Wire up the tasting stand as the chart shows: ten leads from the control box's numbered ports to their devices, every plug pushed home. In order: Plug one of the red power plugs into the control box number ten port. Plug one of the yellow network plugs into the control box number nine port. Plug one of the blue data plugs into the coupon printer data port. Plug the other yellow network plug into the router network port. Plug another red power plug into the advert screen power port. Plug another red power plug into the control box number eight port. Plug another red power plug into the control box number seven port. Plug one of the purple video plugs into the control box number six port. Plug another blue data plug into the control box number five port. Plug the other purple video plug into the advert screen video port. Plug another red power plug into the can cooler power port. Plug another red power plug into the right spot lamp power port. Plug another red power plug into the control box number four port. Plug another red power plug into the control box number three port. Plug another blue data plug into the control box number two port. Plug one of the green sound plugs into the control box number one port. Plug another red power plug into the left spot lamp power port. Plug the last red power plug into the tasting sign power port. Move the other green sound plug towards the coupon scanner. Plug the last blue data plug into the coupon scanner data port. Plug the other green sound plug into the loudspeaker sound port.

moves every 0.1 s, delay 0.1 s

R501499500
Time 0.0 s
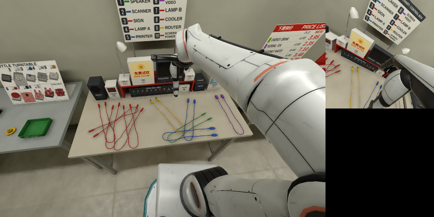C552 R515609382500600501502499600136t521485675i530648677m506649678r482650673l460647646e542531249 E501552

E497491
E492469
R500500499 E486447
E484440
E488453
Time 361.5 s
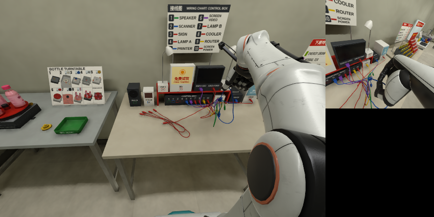C537 R584580404482594529585500553000t525557655i527573657m510564589r486561579l469560572e537534267 E497537

R493513503500502499500
R493512503500502499500
R494512504499503500500
R494512504499503500500
R494513504499502499500
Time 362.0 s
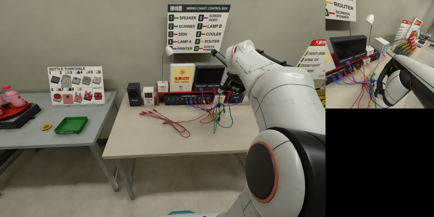C537 R581588407484594529587500549000t525557655i527573657m510564589r486561579l469560572e537534268 E497537

R494513504499502499500
R494512504499502500500
R494512504499502500500
R494511504499502499500
R496507502
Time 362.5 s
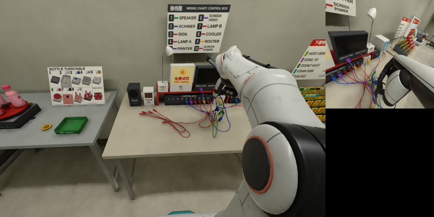C537 R577595409486595528589499546000t525557655i527573657m510564589r486561579l469560572e538535271 E497537

hold
hold
hold
hold
hold
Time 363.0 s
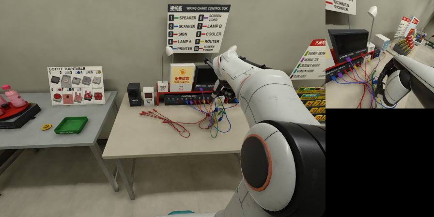C537 R577596410487595528589499546000t525557655i527573657m510564589r486561579l469560572e538535272 E497537

hold
hold
hold
hold
hold
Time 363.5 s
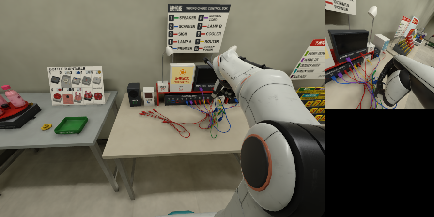C537 R577596410487595528589499546000t525557655i527573657m510564589r486561579l469560572e538535272 E497537

hold
hold
hold
hold
R503505501
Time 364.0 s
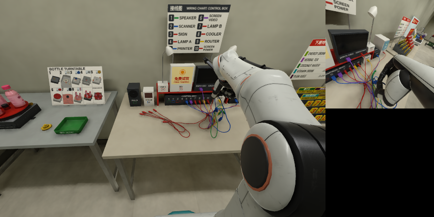C537 R577596410487595528589499546000t525557655i527573657m510564589r486561579l469560572e538535272 E497537

R506510503
R508512504
R508511503
R508512503501501500500
R508512503
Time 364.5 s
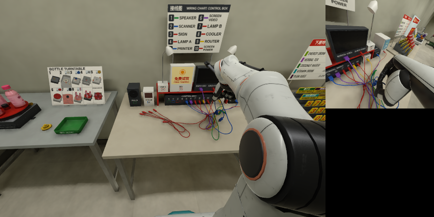C537 R580602412487595528589499546000t525557655i527573657m510564589r486561579l469560572e539535275 E497537

R507511503
R506510502
R506509502
R506509502
R506509503
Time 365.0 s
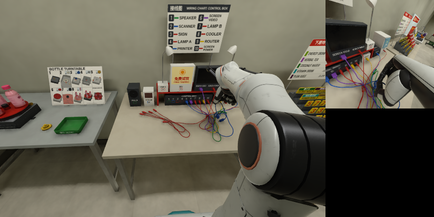C537 R584608414487595528589499545000t525557655i527573657m510564589r486561579l469560572e540536278 E497537

R506509502
R504505501
hold
hold
hold
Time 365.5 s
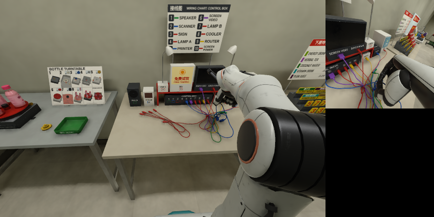C537 R586611415487595528589499545000t525557655i527573657m510564589r486561579l469560572e541536280 E497537

hold
hold
R500499499499500500500
R500499500496500498500
R500499501493500496500
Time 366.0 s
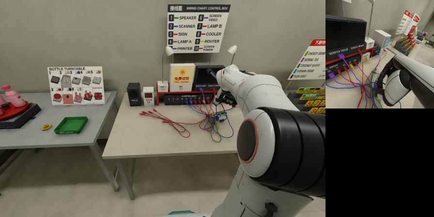C537 R586611415487595528589499545000t525557655i527573657m510564589r486561579l469560572e541536280 E497537

R500500501491500495500
R501499501490499495500
R500499501490499495500
R500499501491500495500
R501500500491500495500
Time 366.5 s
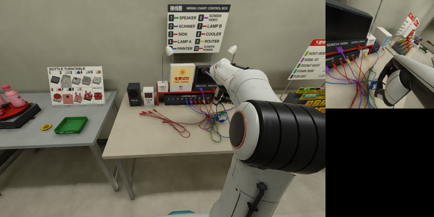C537 R586611415495599512589499546000t525557655i527573657m510564589r486561579l469560572e541538288 E497537

R501500500491500496500
R500500500494500498500
hold
R500499499
hold
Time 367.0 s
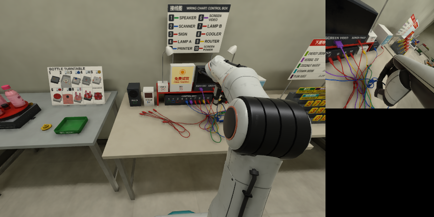C537 R587611414501600500589499545000t525557655i527573657m510564589r486561579l469560572e542540294 E497537

hold
hold
hold
hold
R500506497503504500500
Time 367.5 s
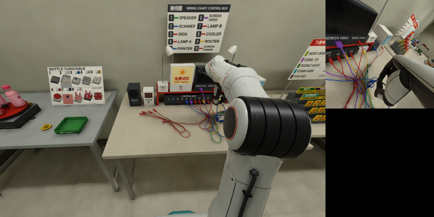C537 R587611415501600500589499545000t525557655i527573657m510564589r486561579l469560572e542540294 E497537

R499512495505507501500
R496512491504508501500
R494507488503507500500
R492504486502507500500
R492504485501507501500
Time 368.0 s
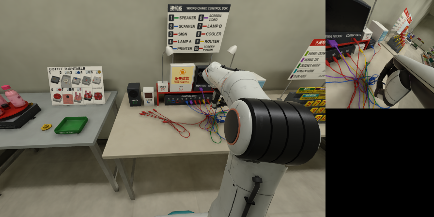C537 R586616412500600506594498535000t525557655i527573657m510564589r486561579l469560572e541539291 E497537

R492505486501507501500
R492505486502507501500
R492505486502507501500
R492505486502507501500
R491508488501507501500
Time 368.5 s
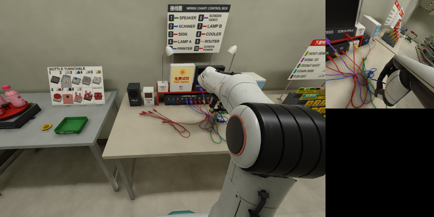C537 R581619404500599512598498521000t525557655i527573657m510564589r486561579l469560572e539537285 E497537

R491509491500507500500
R491510492500508500500
R491511492501508500500
R490510491501508500500
R490510491500508500500
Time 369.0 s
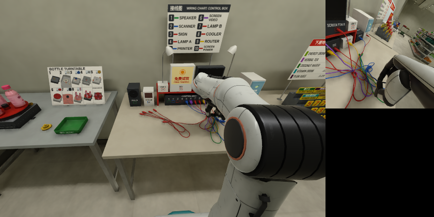C537 R576625400501599514600498506000t525557655i527573657m510564589r486561579l469560572e537537284 E497537

R491510492500508501500
R491511492500508501500
R493511493500507500500
R494512495500506500500
R495512496500505501500
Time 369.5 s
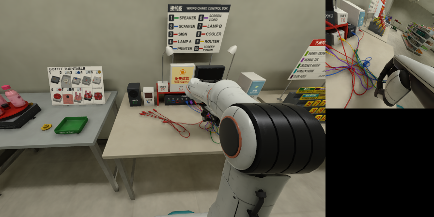C537 R571631396503599515600498492000t525557655i527573657m510564589r486561579l469560572e536537286 E497537

R495512495500505501500
R496512495500505500500
R495512495499506500500
R495512496499506500500
R495511496500505500500
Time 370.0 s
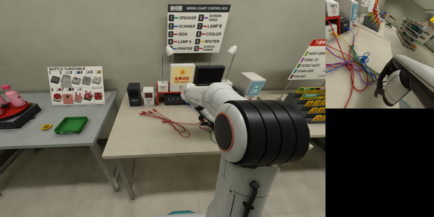C537 R569638394504599515598498481000t525557655i527573657m510564589r486561579l469560572e536538290 E497537

R498506497500503500500
hold
R500500499500500501500
hold
hold
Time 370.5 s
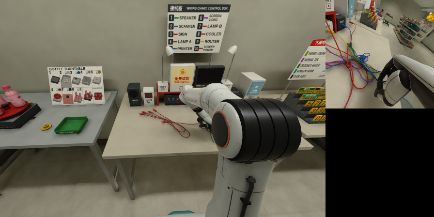C537 R568640393505599515597499478000t525557655i527573657m510564589r486561579l469560572e535539292 E497537

hold
hold
hold
hold
R504494501
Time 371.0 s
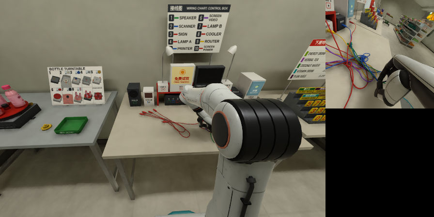C537 R568641393504599515597499478000t525557655i527573657m510564589r486561579l469560572e535539292 E497537

R507489503500499500500
R509487503
R509488503500499500500
R508488503
R508488503501499499500
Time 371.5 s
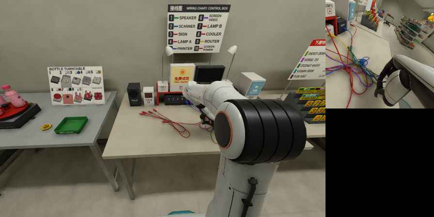C537 R572635395504599514598499479000t525557655i527573657m510564589r486561579l469560572e536539291 E497537

R508487504
R508488504500499500500
R510489505499498500500
R512490507
R513490507499499500500
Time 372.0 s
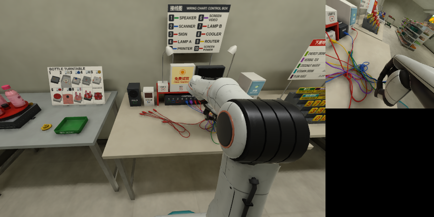C537 R576629398504599514598498482000t525557655i527573657m510564589r486561579l469560572e537539291 E497537

R513490507
R513490507500499500500
R513490508499498500500
R513490508
R513490508500499500500
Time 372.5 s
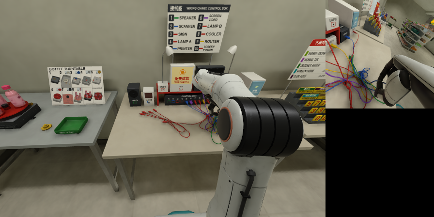C537 R583624402503599512599499484000t525557655i527573657m510564589r486561579l469560572e539540294 E497537

R512492507499499500500
R512494507499499500500
R512496506499498500500
R512495506
R512495507499499500500
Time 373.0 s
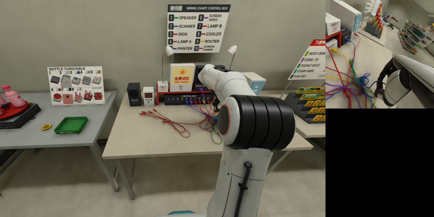C537 R590620406502600509599499486000t525557655i527573657m510564589r486561579l469560572e541542299 E497537

R511495507499499500500
R507497503
hold
hold
hold
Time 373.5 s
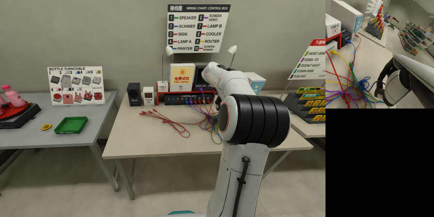C537 R594619408502600508599499487000t525557655i527573657m510564589r486561579l469560572e542543302 E497537

hold
hold
R503499499
R506498498500499500500
R508498497
R508498497
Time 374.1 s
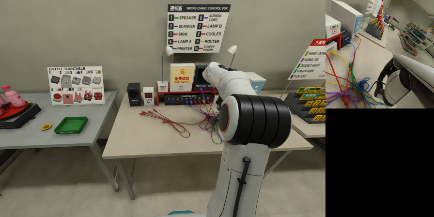C537 R595619408502600508599499488000t525557655i527573657m510564589r486561579l469560572e543543301 E497537

R508498497
R507498497
R507498497500500499500
R507498497
R505497498
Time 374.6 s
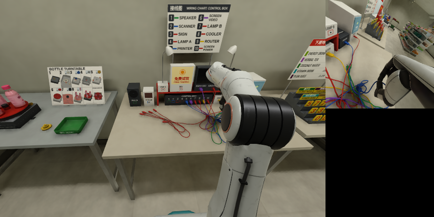C537 R599619407503600508599498488000t525557655i527573657m510564589r486561579l469560572e544543301 E497537

R502495499
R500494499
R500493499
R501493500
R501494500
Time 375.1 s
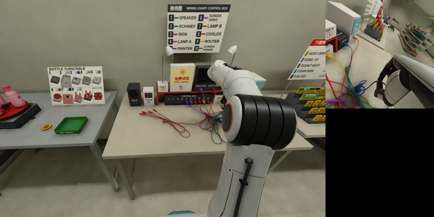C537 R600616407503600508599498488000t525557655i527573657m510564589r486561579l469560572e544543301 E497537

R500497499
hold
hold
hold
R500496499
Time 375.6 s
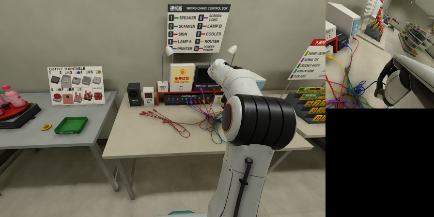C537 R601615407503600508599498488000t525557655i527573657m510564589r486561579l469560572e544543301 E497537

R500493499
R499491500
R499492500
R499492500500501501500
R499492500
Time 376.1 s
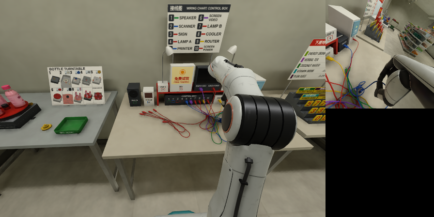C537 R600612407503600508599498488000t525557655i527573657m510564589r486561579l469560572e544543301 E497537

R500492500
R499493500
hold
R500498499
hold
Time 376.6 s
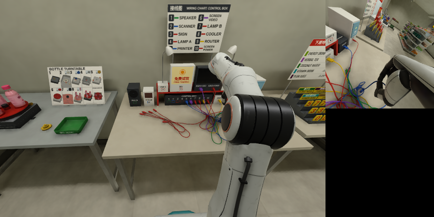C537 R600609408502600508599499487000t525557655i527573657m510564589r486561579l469560572e544543301 E497537

hold
R500494499
R500490499
R500488499
R500489499
R500488499
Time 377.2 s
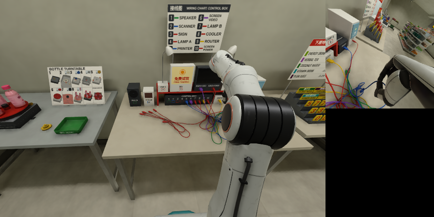C537 R600606408502600508599499487000t525557655i527573657m510564589r486561579l469560572e544543301 E497537

R500488499499500500500
R500489499
R500490499
R500493499
hold
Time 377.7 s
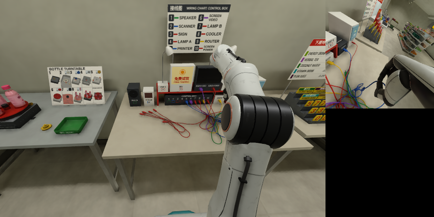C537 R600600408502600507599499487000t525557655i527573657m510564589r486561579l469560572e544543302 E497537

hold
hold
hold
hold
hold
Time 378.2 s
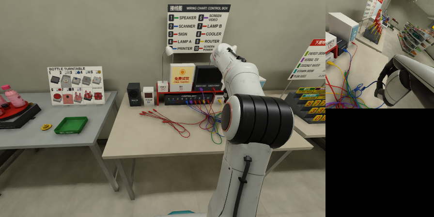C537 R600600408502600507599499487000t525557655i527573657m510564589r486561579l469560572e544543302 E497537

R513501492502497500500
R525504485503494500500
R531504480503493500500
R530504483503493499500
R529506490504493499500
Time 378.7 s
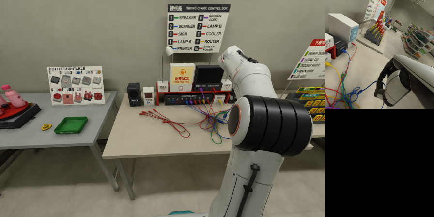C537 R608601403501600509600499494000t525557655i527573657m510564589r486561579l469560572e545541295 E497537

R528509497504494499500
R528510501504494499500
R527510502504494500500
R527510501504494500500
R527511501504494499500
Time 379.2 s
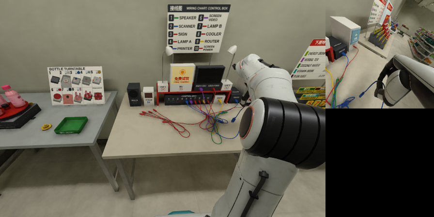C537 R623606402500599515600499507000t525557655i527573657m510564589r486561579l469560572e549540291 E497537

R525515502505493499500
R522518500506493500500
R515517489506495500500
R509512479507497500500
R506509474507499500500
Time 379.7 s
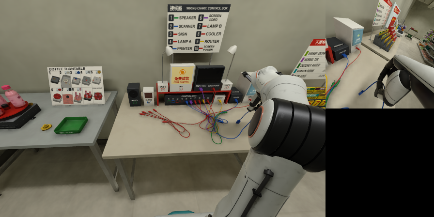C537 R635616402496598522598499519000t525557655i527573657m510564589r486561579l469560572e552540290 E497537

R506510472507499501500
R506511473507499501500
R507511473506499501500
R506516476506500501500
R505522478506500501500
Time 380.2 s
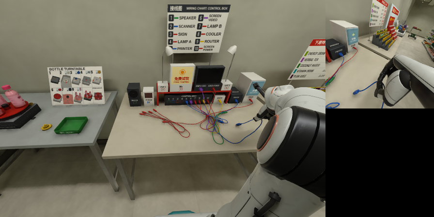C537 R638622389494594534597498522000t525557655i527573657m510564589r486561579l469560572e548537279 E497537

R504525480506500501500
R505524481506500501500
R504522482505500501500
R503519484504501501500
R503516486504501501500
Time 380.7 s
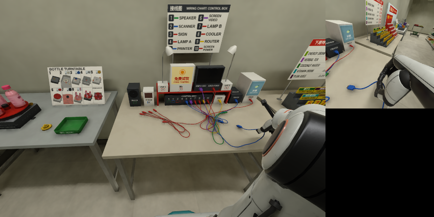C537 R641633380492590543597498523000t525557655i527573657m510564589r486561579l469560572e548536275 E497537

R503515490
R502514493502501500500
R501513495
R501513494501500500500
R501512495501500500500
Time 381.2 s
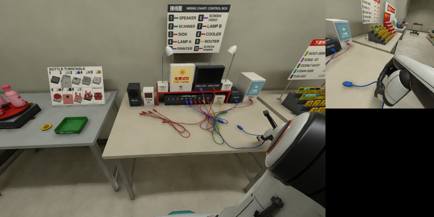C537 R642642375491587548598498522000t525557655i527573657m510564589r486561579l469560572e550536276 E497537

R501511495502500500500
R500511496
R500511496502500500500
R500510496
R501507497501500500500
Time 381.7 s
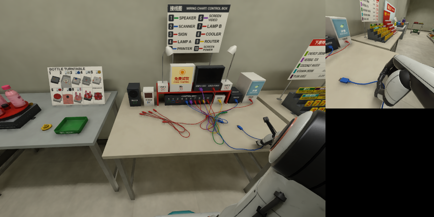C537 R642649373490586550597498522000t525557655i527573657m510564589r486561579l469560572e553537277 E497537

hold
hold
hold
hold
hold
R498500500
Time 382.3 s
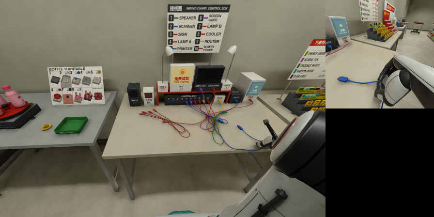C537 R643651372490585551597498522000t525557655i527573657m510564589r486561579l469560572e554537278 E497537

hold
R499499500
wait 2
Rm500500501
Rt501504497i501497497m500498504r500499502l501498503
Rt500495499i499507499m499499506r500497509l501498505
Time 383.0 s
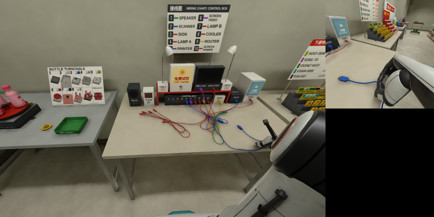C537 R642651372490585551597498522000t525557655i527573657m510564589r486561579l469560572e553537278 E497537

Rt499489501i498513500m499499513r500499509l501497511
Rt500489501i498513501m499499512r500499506l500498506
Ri499509501r500500503
Rt500498500i500503500m500500503r500500503l500500503
Rm500500502r500500503l501500502
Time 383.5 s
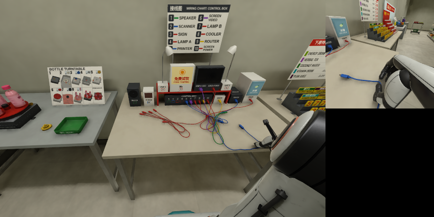C537 R642651372490585551597498522007t524546655i525587657m509561604r486558589l469556581e554537278 E497537

Ri500499500r500500503l501500502
Rr500499502l501500502
R500498500
R500491500r500499501
R499484500
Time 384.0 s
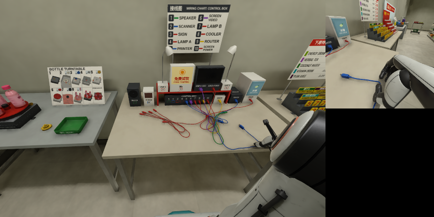C537 R642651372490585551597498522008t524546655i525588657m509561605r486558593l470556585e553537278 E497537

R499481500
R500480500
R500479500
R500484500
hold
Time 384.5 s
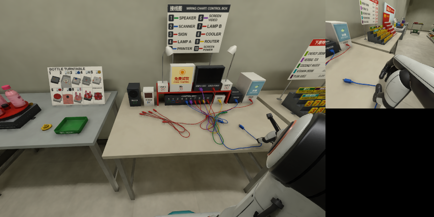C537 R642641372490586551598498522008t524546655i525588657m509561605r486557594l470556585e549536274 E497537

hold
R491492508502498502500t500502500i500498500
R483484517504497505500t500501499i500498499l500500499
R481485522503499510500t501505498i501495498m500501497r500500498l500500497
R482491522501501516500t500500499i500499499m500501500r499500500l500499500
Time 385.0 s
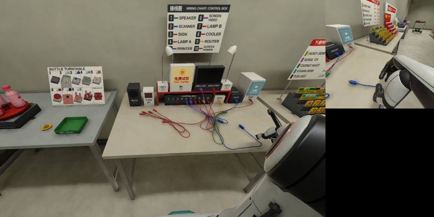C537 R639637376486584553597501524006t524547655i525587657m509561605r486557594l470556585e547536273 E497537

R482495522498503519500t500503499i500496499m500500498r500500498l500500499
R481496522496504519500t500499501i500500501m500500502r500500501l500500501
R481497522493506517500t500501500i500498500m500500501l501500500
R480497522491507514500t500500501i500501501l501500501
R479497522489508511500t500500501m500500501
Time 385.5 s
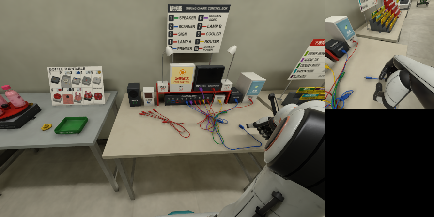C537 R628634387464579551593533515003t525549654i526584656m509562605r486557593l470556584e551537279 E497537

R479498523488510509500
R478499523487512506500
R476500523486514503500
R476501522487516499500
R475502523488517496500
